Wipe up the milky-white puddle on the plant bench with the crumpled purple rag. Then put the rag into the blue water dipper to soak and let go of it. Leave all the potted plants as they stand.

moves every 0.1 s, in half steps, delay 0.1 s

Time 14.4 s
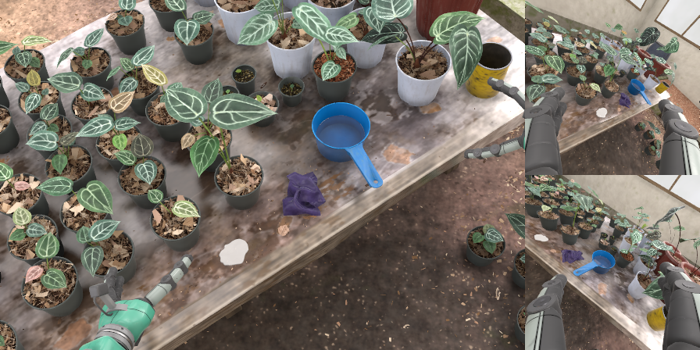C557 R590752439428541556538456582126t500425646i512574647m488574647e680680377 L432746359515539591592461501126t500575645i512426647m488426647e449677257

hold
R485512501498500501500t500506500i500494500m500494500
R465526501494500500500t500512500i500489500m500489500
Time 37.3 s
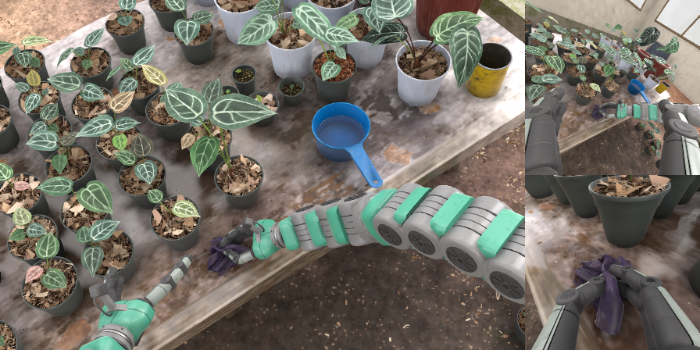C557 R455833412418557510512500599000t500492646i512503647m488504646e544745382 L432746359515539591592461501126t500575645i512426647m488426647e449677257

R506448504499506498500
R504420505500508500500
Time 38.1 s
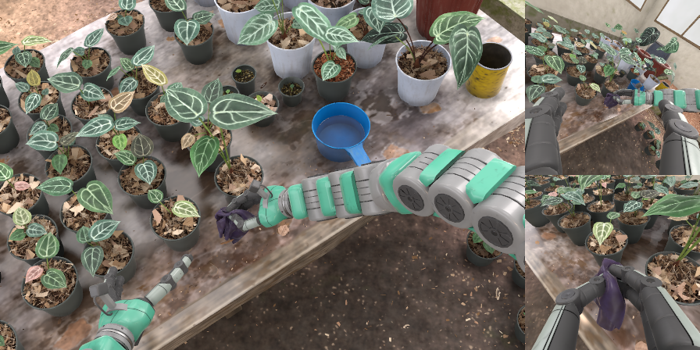C557 R465798420421558521526500597000t500492646i512503647m488504646e552710382 L432746359515539591592461501126t500575645i512426647m488426647e449677257

R569448563499510498500
R575460566499510498500
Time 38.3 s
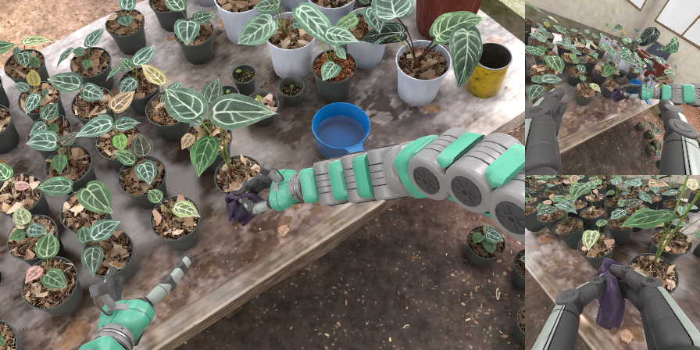C557 R470793425422558523529500596000t500492646i512503647m488504646e555706383 L432746359515539591592461501126t500575645i512426647m488426647e449677257

R573460568499510498500t500527483i500477487m500480489
R573462568499510498500t500522488i500481490m500484492
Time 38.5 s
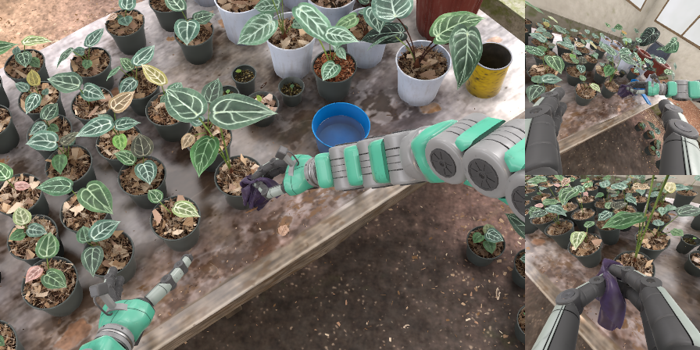C557 R478789433423558526532500595000t500492646i512503647m488504646e562702387 L432746359515539591592461501126t500575645i512426647m488426647e449677257

R573466567499510498500t500516492i500486493m500489495
R573470567500510500500t500515493i500487494m500490496
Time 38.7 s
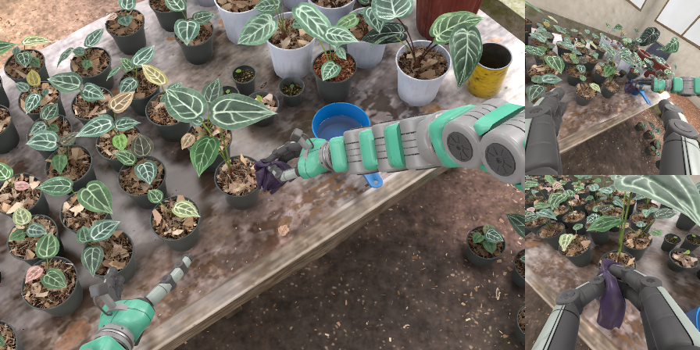C557 R486785440424559529536500593000t500492646i512503647m488504646e568697391 L432746359515539591592461501126t500575645i512426647m488426647e449677257

R572472571500510500500
R571474573499512498500
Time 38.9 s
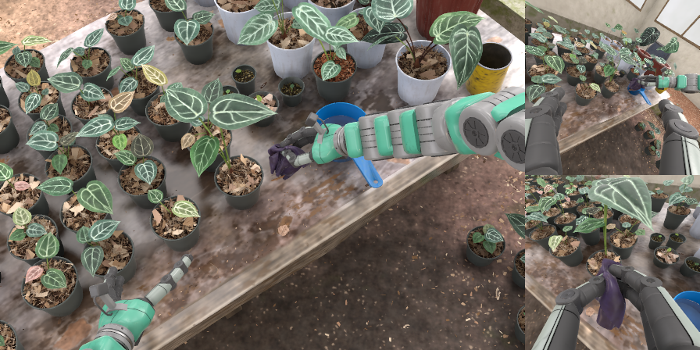C557 R497781450426559533541500591000t500492646i512503647m488504647e578693396 L432746359515539591592461501126t500575645i512426647m488426647e449677257

R568478577499512498500
R564484580499510498500m500489495
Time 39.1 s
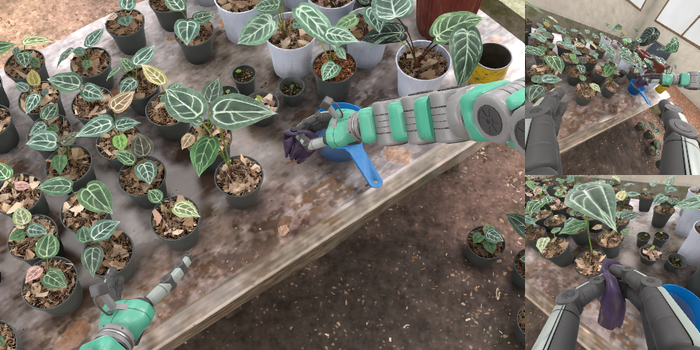C557 R504779458428559536545500589000t500492646i512503647m488504647e583692399 L432746359515539591592461501126t500575645i512426647m488426647e449677257

R565490582500510500500
R561492581502510499500
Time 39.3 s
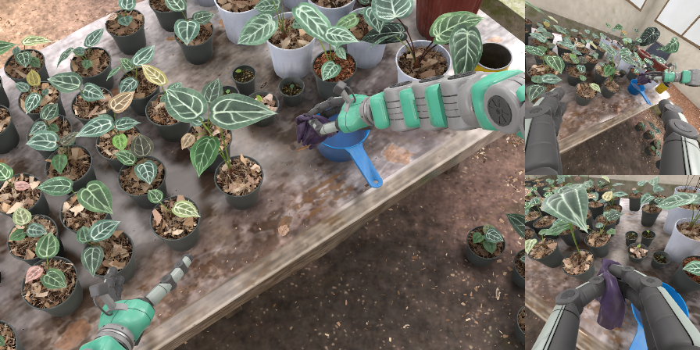C557 R512777467429560538548500588000t500492646i512503647m488504647e587692404 L432746359515539591592461501126t500575645i512426647m488426647e449677257

R555498577500510500500
R547502566500508500500
